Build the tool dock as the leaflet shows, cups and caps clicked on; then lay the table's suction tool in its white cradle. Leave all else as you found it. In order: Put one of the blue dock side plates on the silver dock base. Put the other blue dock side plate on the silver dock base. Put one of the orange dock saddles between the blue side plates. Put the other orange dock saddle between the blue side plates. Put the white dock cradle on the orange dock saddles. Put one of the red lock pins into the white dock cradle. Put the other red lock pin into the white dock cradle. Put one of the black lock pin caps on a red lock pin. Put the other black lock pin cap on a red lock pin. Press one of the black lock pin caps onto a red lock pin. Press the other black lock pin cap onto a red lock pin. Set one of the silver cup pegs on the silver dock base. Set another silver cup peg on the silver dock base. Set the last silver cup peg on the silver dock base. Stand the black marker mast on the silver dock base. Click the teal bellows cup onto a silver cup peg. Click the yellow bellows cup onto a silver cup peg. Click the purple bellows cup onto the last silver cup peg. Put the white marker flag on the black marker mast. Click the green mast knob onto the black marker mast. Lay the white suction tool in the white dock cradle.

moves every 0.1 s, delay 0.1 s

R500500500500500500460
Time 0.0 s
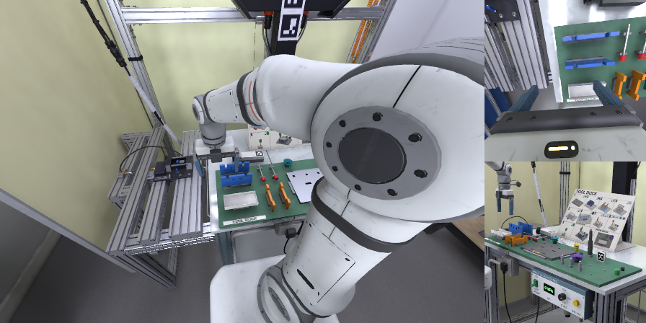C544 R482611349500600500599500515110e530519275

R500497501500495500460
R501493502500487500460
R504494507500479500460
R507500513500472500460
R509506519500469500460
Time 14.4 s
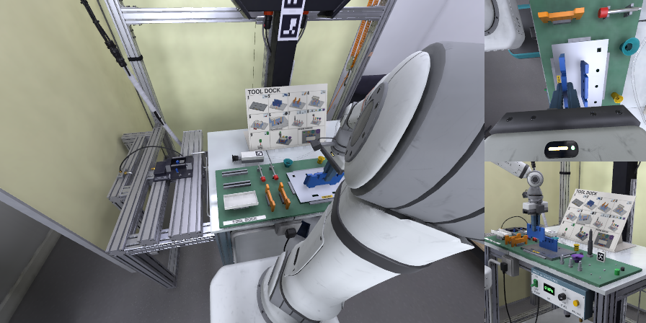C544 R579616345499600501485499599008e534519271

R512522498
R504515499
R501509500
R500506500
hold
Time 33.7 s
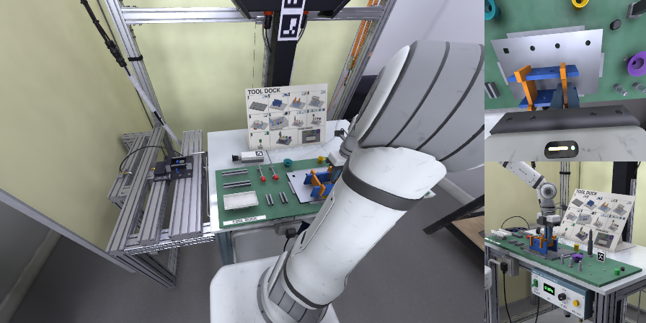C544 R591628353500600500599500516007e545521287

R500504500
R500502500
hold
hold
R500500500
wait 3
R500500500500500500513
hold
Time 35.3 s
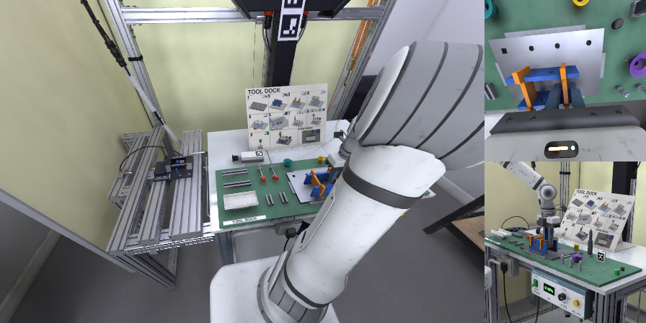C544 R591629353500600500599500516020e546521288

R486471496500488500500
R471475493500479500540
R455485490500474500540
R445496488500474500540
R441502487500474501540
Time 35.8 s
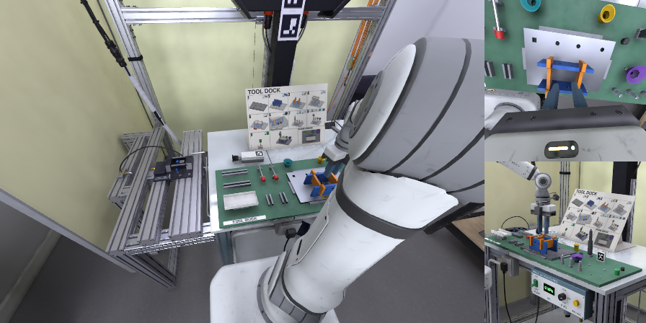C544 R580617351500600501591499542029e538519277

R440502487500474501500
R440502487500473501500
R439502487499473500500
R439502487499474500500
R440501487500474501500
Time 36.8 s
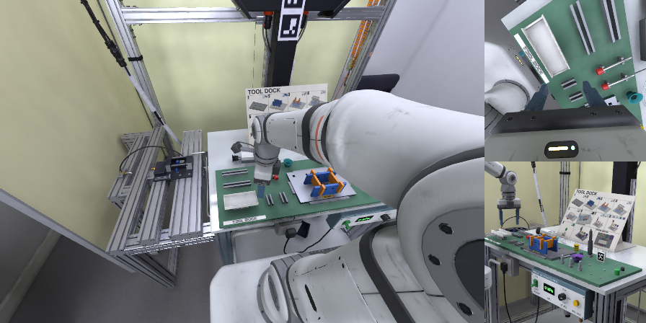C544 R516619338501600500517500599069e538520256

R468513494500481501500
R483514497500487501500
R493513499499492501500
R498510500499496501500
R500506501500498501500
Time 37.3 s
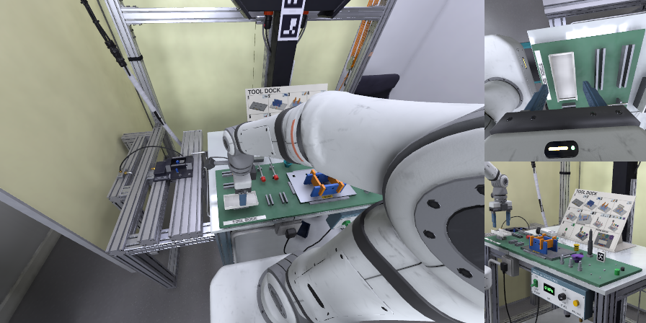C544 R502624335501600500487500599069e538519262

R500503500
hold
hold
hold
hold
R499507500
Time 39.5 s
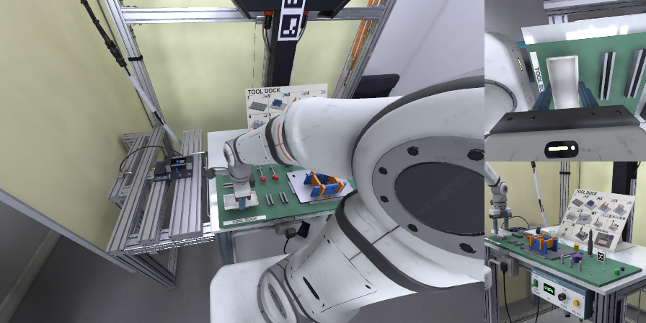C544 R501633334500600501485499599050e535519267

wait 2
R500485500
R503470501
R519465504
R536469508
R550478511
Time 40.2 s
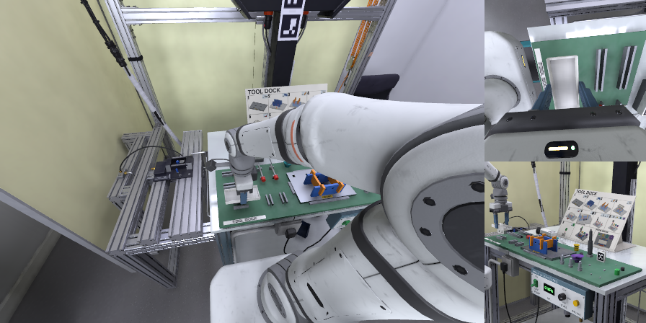C544 R504623335500600501484499599050e538519261

R557486512
R560490513
R561490514
R561491514
R561491514
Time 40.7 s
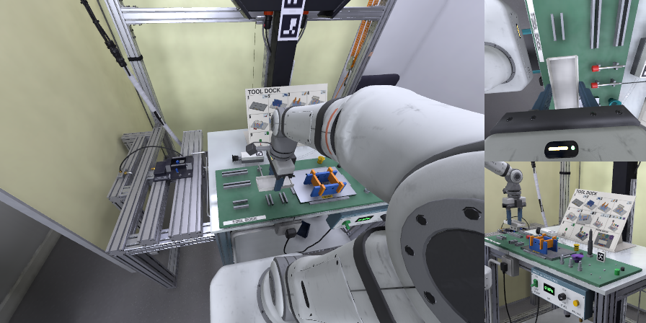C544 R533615341499600501484499599050e534520255

R561491513499500499500
R561490513
R561491514
R559492514
R550499511
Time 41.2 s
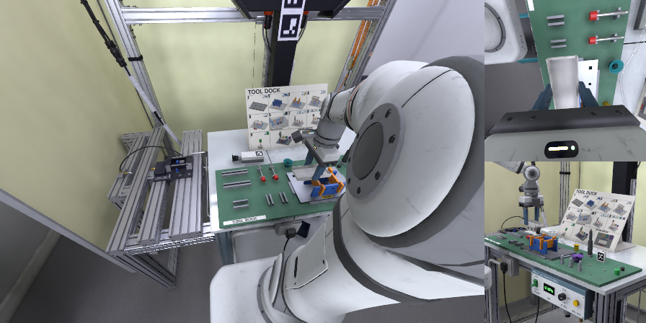C544 R565610348499600500484500599050e533519267

R538506508
R522511505
R509512503
R502510501
R500506500
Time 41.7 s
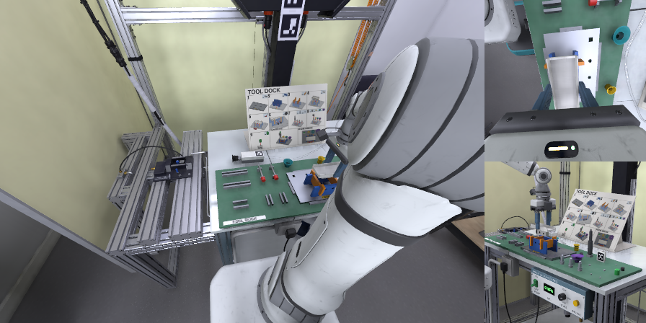C544 R582613352500600500485500599050e538519277

R500503500
hold
hold
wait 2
R500501500
R500503500
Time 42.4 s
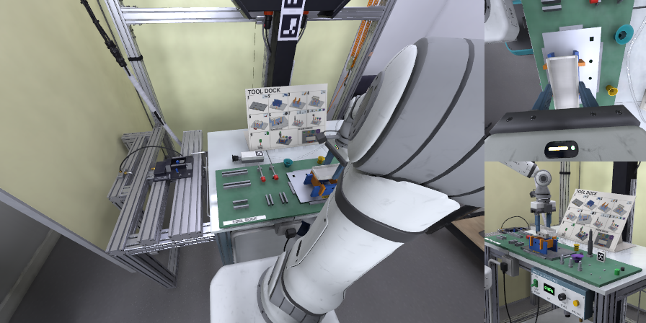C544 R582614352500600500484500599050e538519278

R500504500500500499500
R500503500
R500503500
R500505500
R500506500
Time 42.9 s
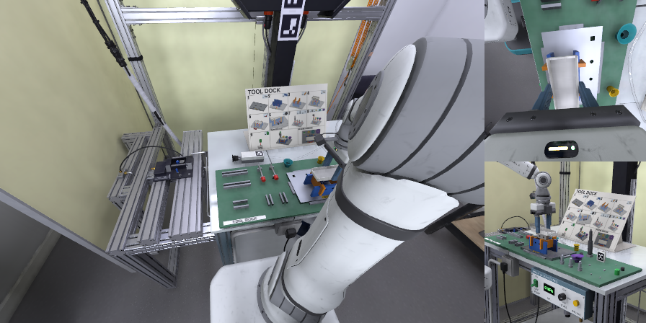C544 R582617352501600500484500599050e538519278

R500505500
R500505500
R500505500
R500506500
R500506500
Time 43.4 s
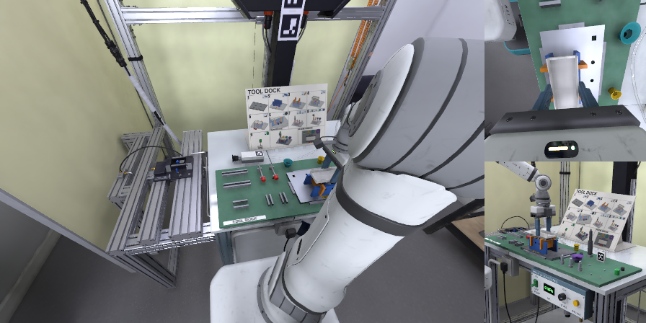C544 R582620352501600500484500599050e539519279

R500506500
R500505500
R501505500
R501505500
R500504500
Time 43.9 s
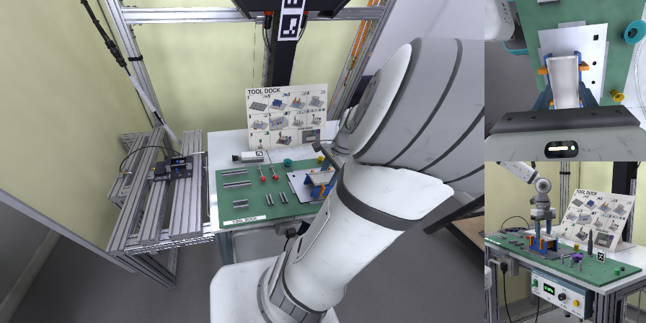C544 R582623352501600500485500599050e540520281

hold
R500502500500500500500
hold
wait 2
R500500500500500500500
hold
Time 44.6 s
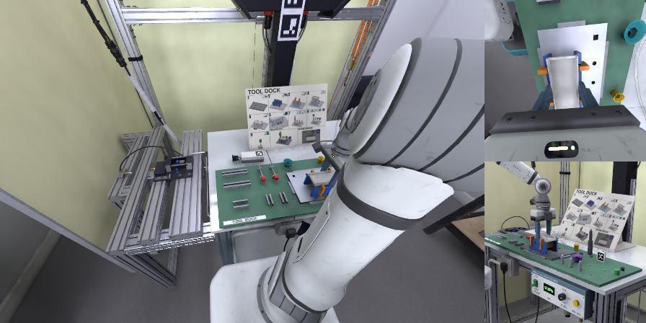C544 R583623352500600501485499599050e540520281

hold
hold
R500500500500500500515
hold
hold
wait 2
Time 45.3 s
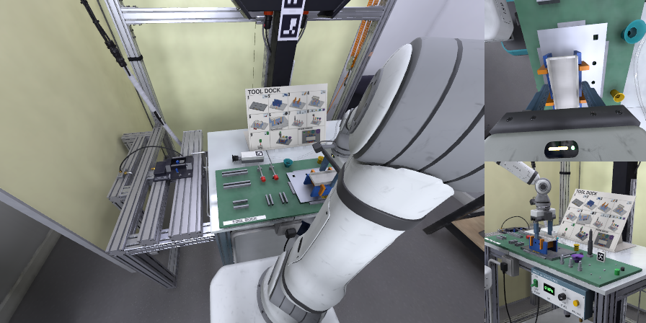C544 R583623352500600501485499599065e540520281

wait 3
R500489500500503500500
R497480500499507500500
R488481502500516500500
R479490505500525500468
R470497507500529500500
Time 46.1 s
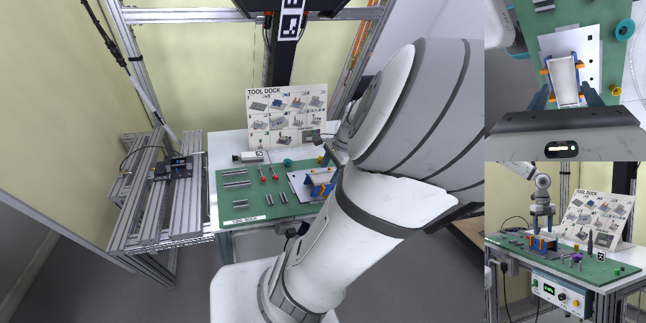C544 R580617353501600501496499600065e538519278

R465503508500530500500
R462506509500530500500
R462506510500530501500
R462506510500530501500
R462506509501530501500
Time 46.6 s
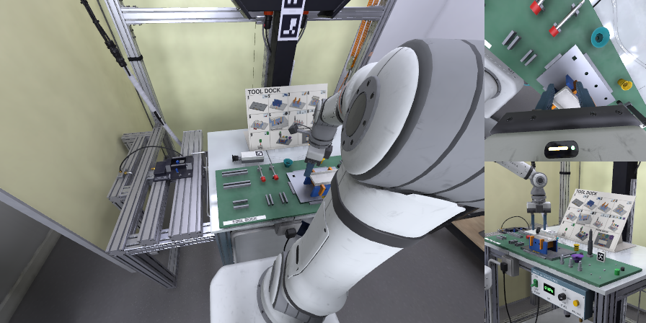C544 R562618357501600500549499587038e536519277

R463506509501530501500
R464507509500531501500
R469512508500531501500
R476516507500529501500
R485518504501524501500
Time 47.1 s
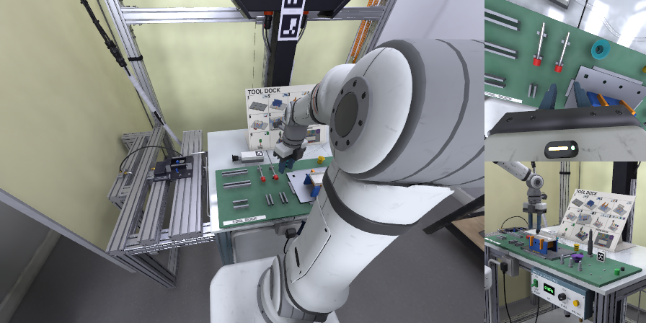C544 R543623362501600500588499548033e535519280

R492518502501519501500
R496514500500513501500
R499509500500509500500
R500506501500505500500
R500504500500503500500
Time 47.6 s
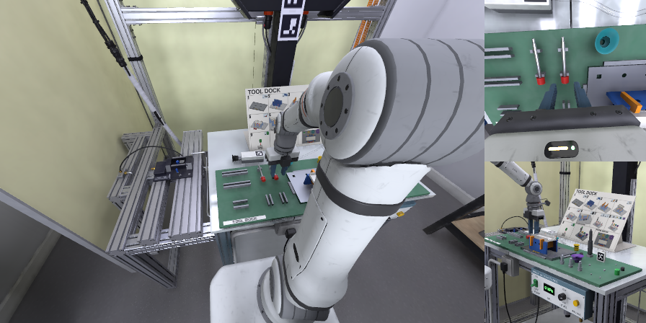C544 R539631363500600500598500518033e534520285

hold
hold
hold
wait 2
R500506500
R500513500
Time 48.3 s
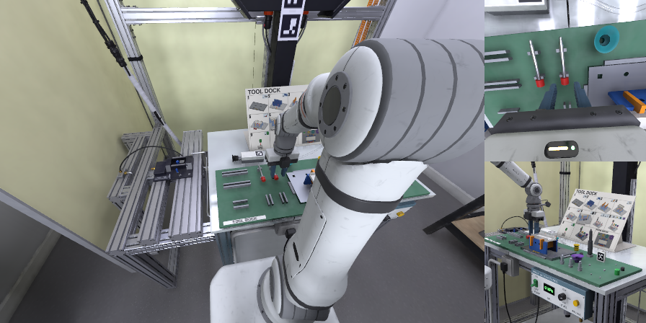C544 R539632363500600500599500515033e535520286

R500515500
R500512500
R500506500
hold
hold
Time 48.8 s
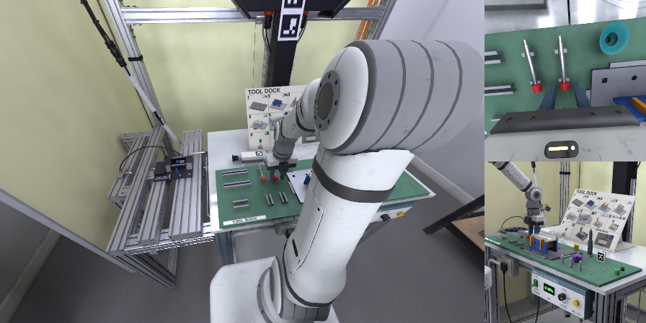C544 R539637363500600500599500515033e535521289

R500500499500500500466
hold
R500500500
hold
hold
hold
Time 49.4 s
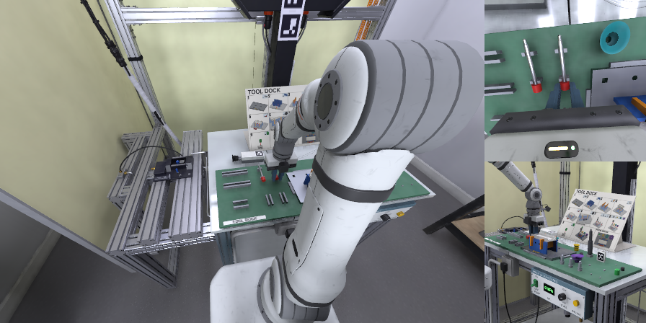C544 R539638363500600500599500515017e535521289

hold
R500500500
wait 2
R500485500
R501468499
R504453496
R510449491
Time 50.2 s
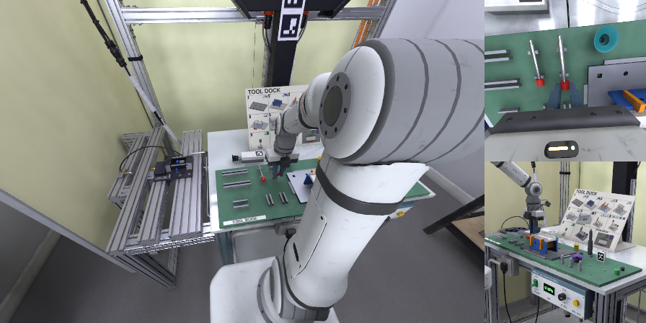C544 R539629363500600500599500516016e535520285

R525462480
R539481468
R547494462
R549499460
R549501460
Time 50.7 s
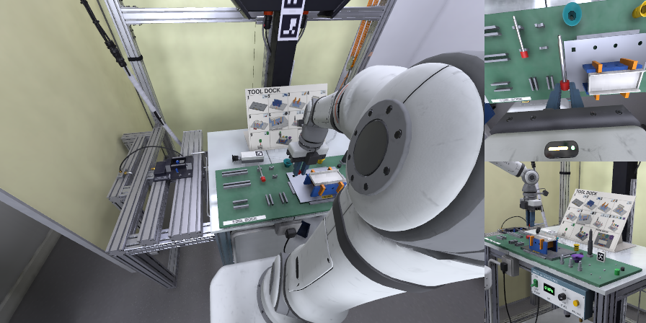C544 R556615349499600500599501516016e533519267

R549501460
R549501460
R548502460
R547506462
R543512466
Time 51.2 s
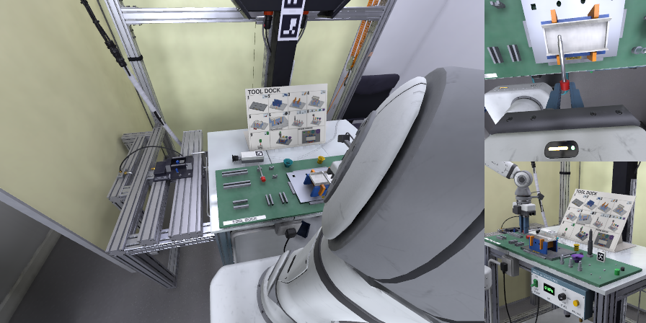C544 R581616328499600501599501515016e527519261

R528523478
R511531491
R502528499
R500519500
R500510500
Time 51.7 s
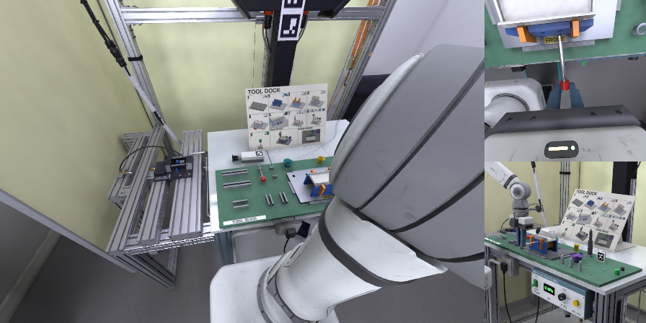C544 R591627320500600500599500515016e531519267

R500506500
hold
R500501500
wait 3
R500499501
R499499503500501500500
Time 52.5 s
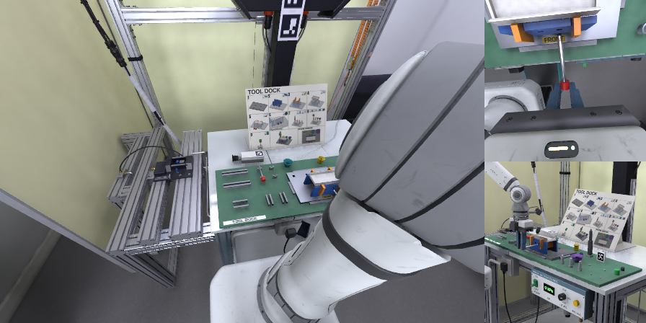C544 R591630320500600500599500515016e532519269

R499500504
R499500505
R499500507
R498500509
R498500513
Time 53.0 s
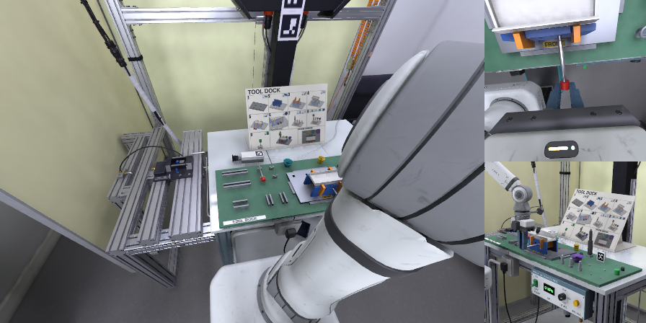C544 R591630322500600500599500515016e533519270

R497499517
R497499519
R497500519
R497500517
R498500516
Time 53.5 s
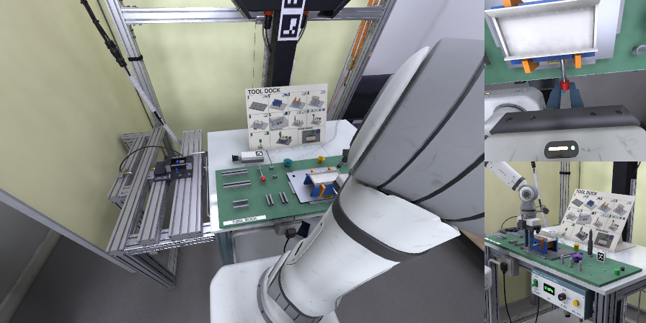C544 R589630331500600500599500515016e537519273

R498500514
R498499512
R498499508
R499500504
R500500502
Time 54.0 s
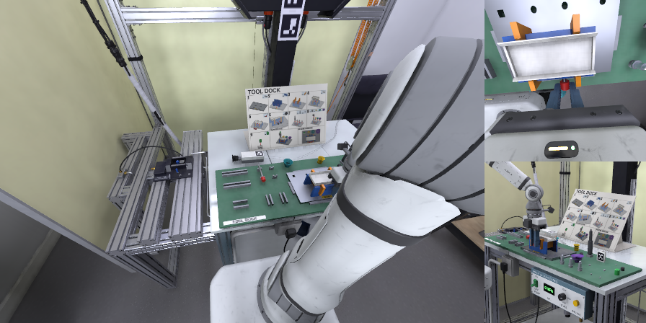C544 R588630337500600500599500515016e539519277

hold
hold
hold
R500500500500500500510
hold
hold
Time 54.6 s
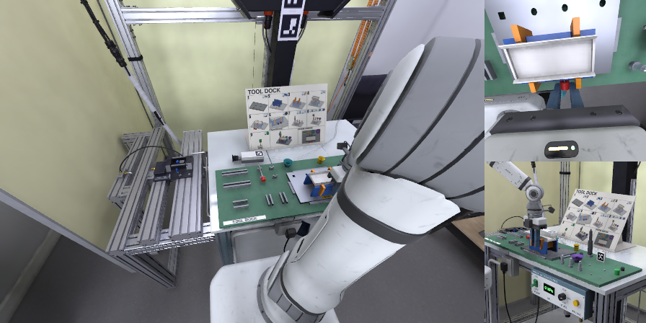C544 R588630338500600500599500515017e539519277

hold
hold
hold
R500485500
R497471501
R482467505
